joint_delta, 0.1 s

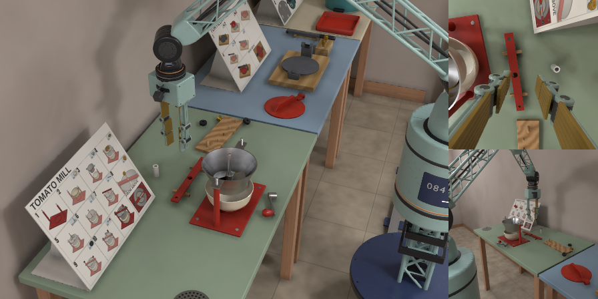R joints 67 48 83 0 51 -52, 377 -822 181, 0 2 -100, -26 -97 -2, 49. Torso joints 121. Base. Camera 1757 -106 1270, -75 -30 -59, -37 93 0

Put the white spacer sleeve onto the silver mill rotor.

R511541456493493488500
